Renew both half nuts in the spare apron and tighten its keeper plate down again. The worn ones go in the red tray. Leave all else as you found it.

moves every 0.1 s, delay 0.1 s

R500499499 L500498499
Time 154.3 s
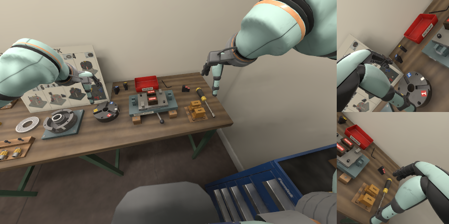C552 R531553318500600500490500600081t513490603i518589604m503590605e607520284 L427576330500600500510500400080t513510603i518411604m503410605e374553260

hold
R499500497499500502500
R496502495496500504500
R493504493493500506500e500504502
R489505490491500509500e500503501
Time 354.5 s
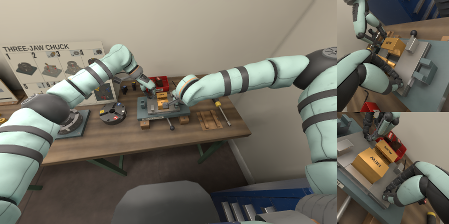C554 R508599330499600500492500600000t513531604i514548606m506538553e582533302 L477599344500600499406500535000t513469604i513451605m506462553e420560292

R501498498500542499500 L501498497500542501500
R501498498501521499500 L501498496501521502500
hold
Lt500489496i501507498
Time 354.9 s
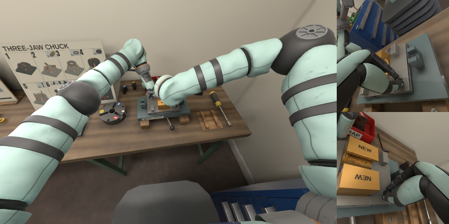C554 R508599330500600500547500588000t513530604i514548606m506538553e566526305 L478599344501600500440501580000t514470604i513452604m506462553e441554296

L499498497500500501500
hold
L500498496
hold
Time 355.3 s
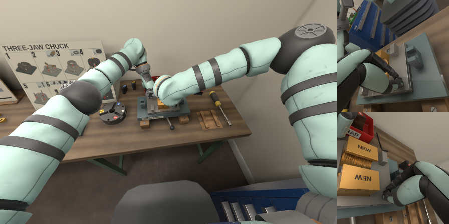C554 R509599330500600500548500588000t513530604i514548606m506538553e565525305 L477599344501600500441501581000t514469604i513451605m506463553e442553296

Rt503511496
Rt502506498i501493497 Lt500494499i501505499
R500498498500498500500t500501500i500499500 L500498497500498500500t500499500i500501500
Rt499499500i500501500 Lt500501500i500499500
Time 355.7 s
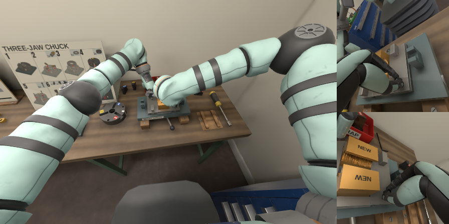C554 R509599330500600500548499588000t514530604i514548606m506538553e566525305 L478599344500600500441500581000t514469604i513451605m506463553e442553296

R500498498500501500500t499498500i500501500 L500497496501500500500t500501500i500498500
R500496499500502500500t500498500i500501500 L500495497501502500500t500502500i500498500
R500491499t500497500i500502500 L499491497500501500500t500502500i500497500
R500489499t500492500i499508499m500500502 L500488497t500509500i500492500m500501502
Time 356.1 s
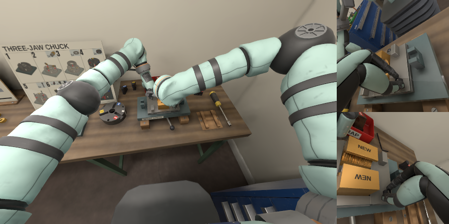C554 R508598330500600500548500588003t513528605i514551606m506538553e565525305 L478598344501600500440500580003t514472605i513449605m506463553e442553296

R500489498500499500500t500489500i499511499m500499505 L500488497500498501500t499509500i499492500m500501506
R500489499500497500500t500492500i499509499m500499504 L499490497500495500500t499508500i499493500m500501507
R500491499500494500500m500499506 L499491497500492500500m500501506
R500492499500491500500i500501500m500500505 L499492497500488500500i500498500m499500504
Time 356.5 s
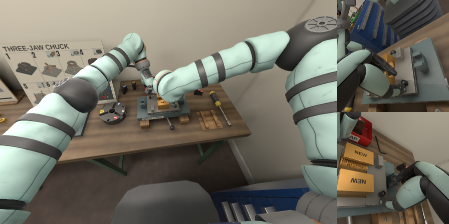C554 R508594330500600500546500589017t513519605i513560605m506537557e566523304 L477594344500600500438500578014t513480605i513441605m506464558e439552297

R500491499500488500500 L499491498500485500500e483506498
R500489499500486500500m500500503 L500489498500484500500
R500489498500485500500 L500489498500483500500m500499501
R500489499500485500500 L500490498500483499500
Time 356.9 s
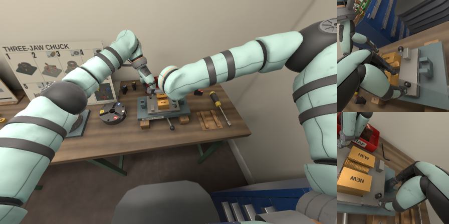C554 R508591330500600500529500596018t513518605i513561605m506537562e572523303 L478591344499600500423499563017t513482605i513439605m505464561e431554296

R500489499500485500500 L499490498500484499500
R500491499500486500500 L499490498500485500500
R500492499500489500500 L500491499500487500500
R500493499500492500500 L500493499500490500500
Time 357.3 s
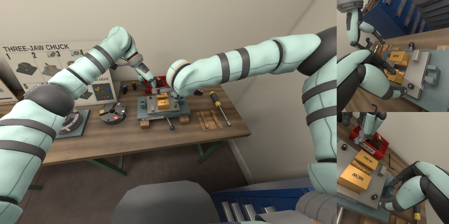C554 R508587330501600500507500600018t513518605i513561605m506537563e579525302 L477587344500600500409499542018t513482605i513439605m505463562e422555294

R500495499500495500500 L500495499500494500500
R500497499500497501500 L499497499500497499500
hold
L500499498500500500500
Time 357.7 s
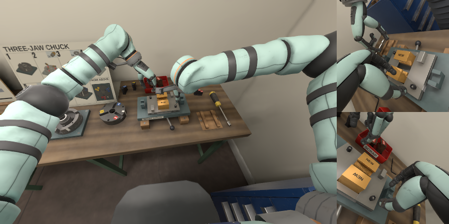C554 R508585330500600500498500600018t513518605i513561605m506537563e582525301 L477585344500600500405500532018t513482605i513439605m505463562e419555293

R500498498
hold
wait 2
Lt500503500i500497501m500500503
Lt499511501i502488502m499498516
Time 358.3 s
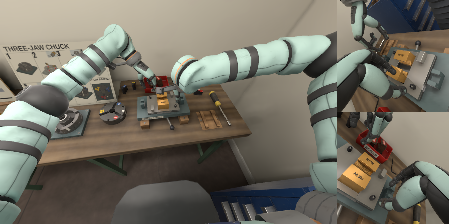C554 R508585330500600500498500600018t513518605i513561605m506537563e582525301 L477585344500600500405500532018t513482605i513439605m505463562e419555293

Lt500521501i504479501m499482535
Lt500525499i506477499m499461540
Lt500519497i505484497m501450527
Li504491497m501467510
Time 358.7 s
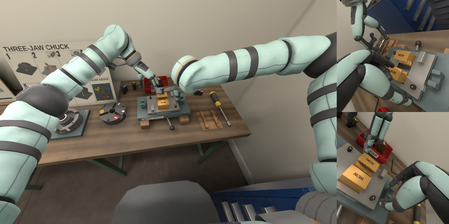C554 R508585330500600500498500600018t513518605i513561605m506537563e582525301 L477585344500600500405500532062t513504605i517417606m504441602e419555293

Lm501479500
hold
Lt500501500
hold
